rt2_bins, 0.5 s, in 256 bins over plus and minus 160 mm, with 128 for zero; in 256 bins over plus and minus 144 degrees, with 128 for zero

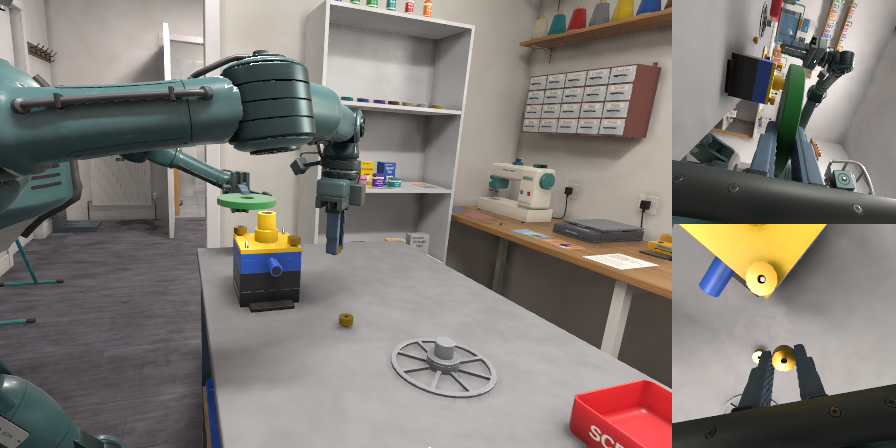R 552 -94 122, -1 0 -100, 70 71 -1, 24. L 504 303 140, -15 -99 1, 1 1 100, 16. Base. Camera 203 -714 323, 48 85 -22, 88 -48 6

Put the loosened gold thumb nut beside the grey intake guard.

0 149 58 83 128 128 76 255 128 128 128 128 128 128 224 128 128 128
